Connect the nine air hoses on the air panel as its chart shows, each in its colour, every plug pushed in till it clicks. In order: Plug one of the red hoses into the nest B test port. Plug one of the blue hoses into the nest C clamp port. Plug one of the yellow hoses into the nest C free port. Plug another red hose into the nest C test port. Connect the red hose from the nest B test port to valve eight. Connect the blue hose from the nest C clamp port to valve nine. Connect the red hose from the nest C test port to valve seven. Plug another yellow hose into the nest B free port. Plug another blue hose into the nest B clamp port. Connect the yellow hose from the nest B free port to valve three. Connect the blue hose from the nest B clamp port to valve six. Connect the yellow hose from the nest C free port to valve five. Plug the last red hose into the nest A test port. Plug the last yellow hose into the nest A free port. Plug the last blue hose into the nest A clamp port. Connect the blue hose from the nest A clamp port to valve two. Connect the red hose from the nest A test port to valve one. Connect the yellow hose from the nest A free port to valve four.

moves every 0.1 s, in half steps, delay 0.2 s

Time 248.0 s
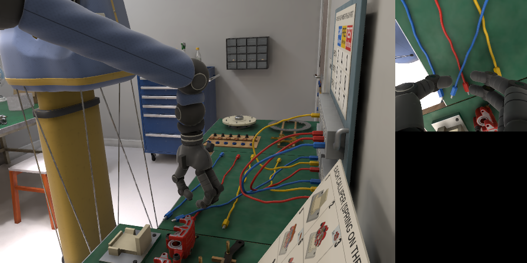C516 R495609453501600500571499430034t500471659i515528660m485527660e410473408

R501494503
R504486508500496500500e506488500
R507478511500494500500e510486502
R505480508
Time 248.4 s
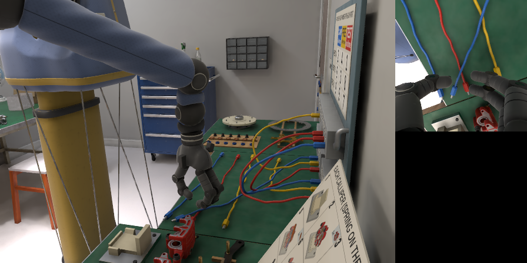C516 R495609453501600500571499430035t500470658i515528660m485527660e411471408

hold
hold
hold
R506502506499504502500t500506500i500492500m500495500
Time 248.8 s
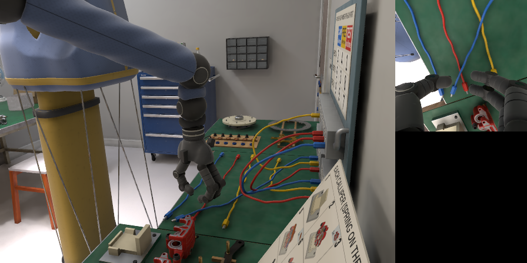C516 R496606454501600500573499432035t500470658i515528660m485527660e412470408

R515506512499510502500i500490500
R524512517499516502500i500495500m500495500
R529518519499520502500t500503500i500495500m500495500
R532520522499522504500m500495500
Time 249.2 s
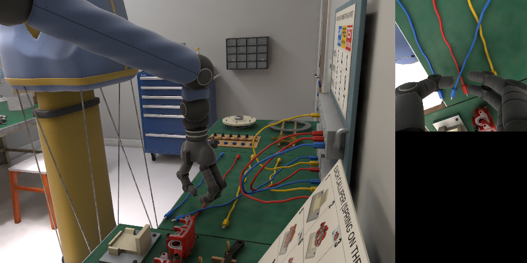C516 R499608456500600500568500427023t500476658i515520660m485523660e416472410

R531520520497520503500t500503500m500496500e536534517
R528518517497516501500t500504500i500499500e512564515
R519518513498512499500t500501499i500498499m500499499e490596516
R514516509498510499500t500500499i500501500m500499500e479602516
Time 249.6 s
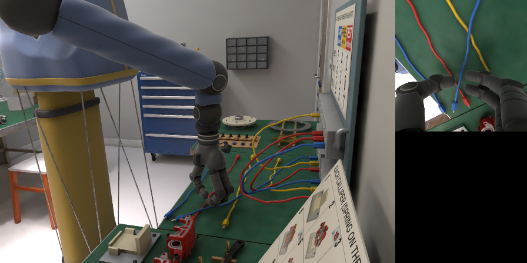C516 R505613459497600499557501418016t500479659i515517660m485518660e423480414

R510520508498508499500t500501499i500499499e488582517
R506526506498506499500t500504499i500497499m500497499e499550515
R504524506t500506498i500495498m500495498e505526510
R501514503t500500501i500501501m500501500
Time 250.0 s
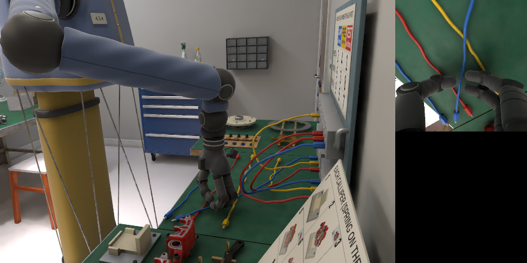C516 R508618461497600498552500414013t500481657i515516659m485517660e420497417

R499504502500500500500
hold
Ri500504502
hold
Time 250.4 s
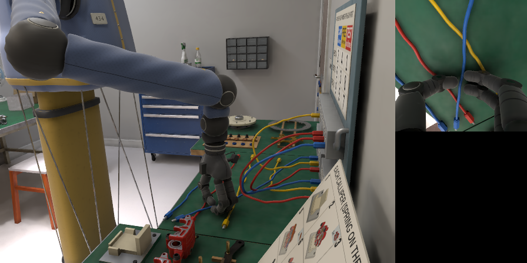C516 R508620461497600498551500414011t500482658i515515659m485517659e421498417

Rt500501501i500501501m500499500
R499500502t500505500i500497501m500496500
R499502502i500496501
R499504502m500496501
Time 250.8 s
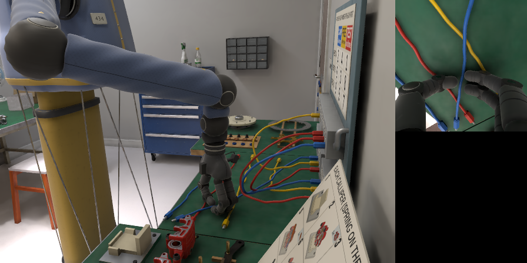C516 R508620461497600498551500414010t500483658i515515659m485516660e421498417

Rt500503501i500496501m500496501
Rt500503501i500496501m500495501
Rt500504501i500496501m500495500
Rt500504500i500495500m500494499
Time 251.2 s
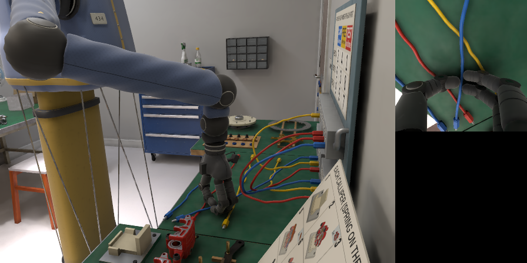C516 R508620460497600498551500414003t500487659i515513660m485512661e420498417

Rt500500499i500494500m500493499
hold
Ri500494499m500499498
Ri500494500m500500499
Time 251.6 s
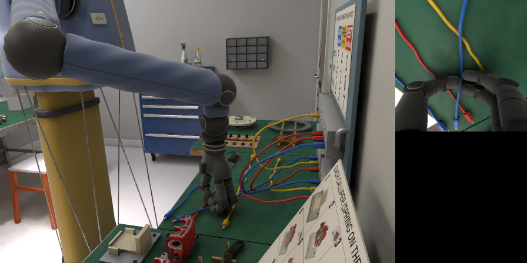C516 R509620460497600498551500414001t500486659i515511661m485509661e420498417

Rt500501500
R495500507i500494500
R495494509499496502500
R495482507499492502500i500494499
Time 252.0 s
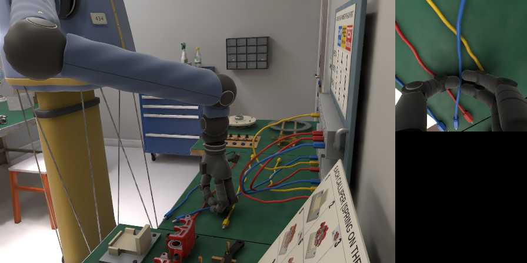C516 R508620460497600498551500414002t500486659i515509661m485510661e420498417

R498468506500486500500t500503498i500498498m500497498
R499460508500480500500t500505497i500497497m500495497e506470494
R502464513500472500500t500507496i500496496m500494496e517454494
R506476517500468500500m500494497e522460497
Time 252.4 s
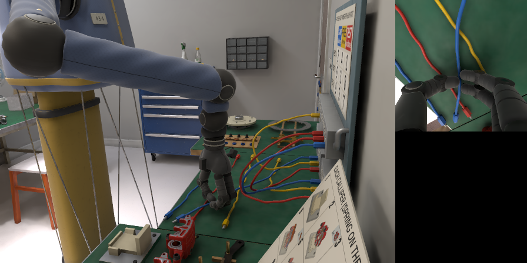C516 R508615461497600498559500420000t500486659i515508661m485510661e420494416

R506488519499466502500
R505494521499466502500
R506496519500466500500
R506504519500466500500
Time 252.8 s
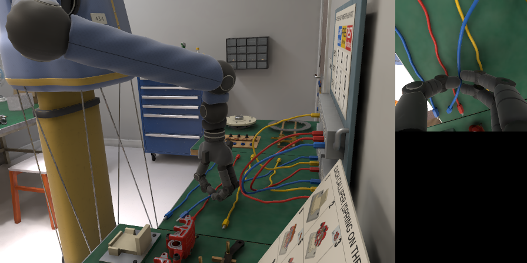C516 R509612465498600497577500437000t500487658i515507660m485509660e425489416

R505512521500466500500
R506522519500472500500
R505530517500478500500
R502528511500484500500
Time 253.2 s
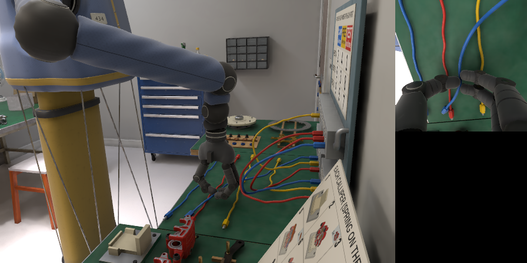C516 R511615468498600497590500457000t500487658i515507660m485509660e428490418

R502518507
R501508504
R499500504500498500500
hold
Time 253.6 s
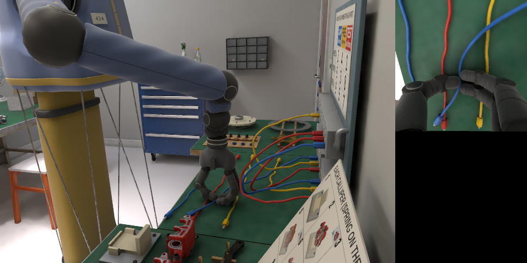C516 R511620470498600497593500463000t500487658i515507660m485509660e429492419

hold
R499496502498494499500e503492499
R499492502498486499500
R499490502500476500500
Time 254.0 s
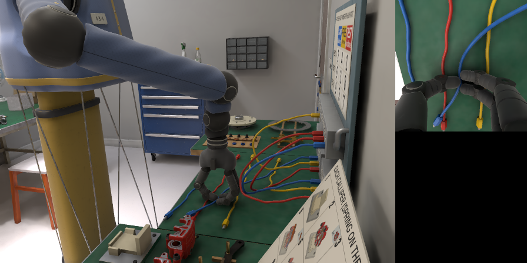C516 R511620470498600497594500466000t500487658i515507660m485509660e429492419

R500490500500466500500
R500496500500462500500
R500502500500464500500
R500504500500472500500
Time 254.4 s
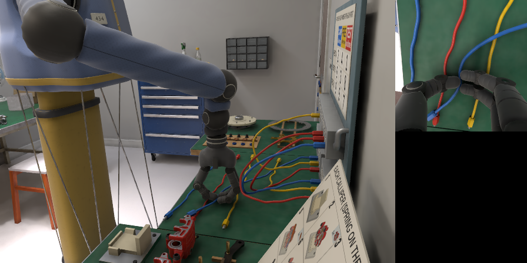C516 R511619469499600496599500488000t500487658i515507660m485508660e430490419

R500504500500480500500
R499502502
hold
hold
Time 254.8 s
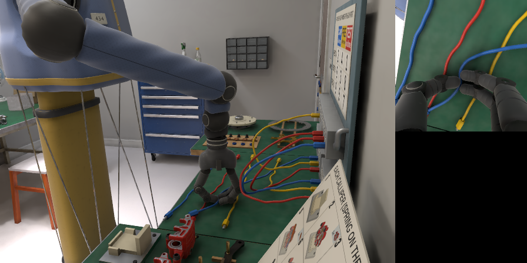C516 R512620469500600497600500503000t500487658i515508660m485508660e430490419

hold
R500496506500504500500
R503492510500512500500
R507490515500520500500e511502506
R510488519500528500500e514502507
